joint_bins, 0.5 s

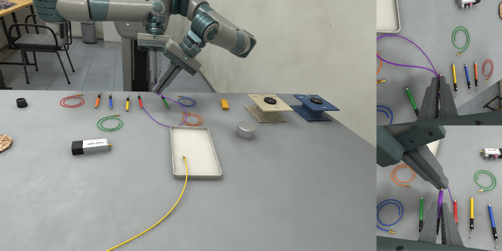R joints 87 11 -88 114 -126 98 98, 603 54 96, 57 2 -82, 3 -100 0, 9. L joints 74 31 -65 89 -86 81 55, 667 58 89, 0 -52 -85, 2 -85 52, 5. Torso joints 604. Camera 1369 -4 427, -80 22 -56, 18 98 13

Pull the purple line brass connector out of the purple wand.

128 128 128 128 128 128 128 1 131 121 128 109 129 130 117 0 128
